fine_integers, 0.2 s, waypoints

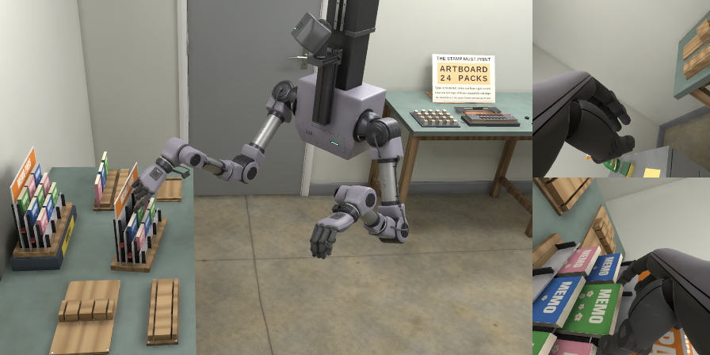R 725 -285 185, 44 -46 -77, 80 60 9, 47, tips 15 4 124, 24 88 125, 5 44 64, -12 42 57, -28 39 52. L 539 355 228, 55 22 -81, -83 24 -50, 14, tips 15 -32 124, 22 -62 125, 5 -61 125, -12 -62 122, -31 -63 110. Base. Camera 1601 1037 1189, -66 -57 -50, -68 73 6
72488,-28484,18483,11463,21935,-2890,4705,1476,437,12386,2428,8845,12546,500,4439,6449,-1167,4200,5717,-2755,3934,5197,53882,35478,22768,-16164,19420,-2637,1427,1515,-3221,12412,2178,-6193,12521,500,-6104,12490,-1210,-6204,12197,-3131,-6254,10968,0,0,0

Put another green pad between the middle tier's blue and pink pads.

72502,-28484,18110,11458,21921,-2880,3174,1636,1242,12397,2330,8065,12551,500,4441,6442,-1145,4124,5795,-2714,3863,5257,53904,35473,22782,-16163,19417,-2641,1465,1506,-3218,12412,2214,-6252,12529,500,-6109,12487,-1229,-6208,12195,-3133,-6205,10921,-2,-4,4
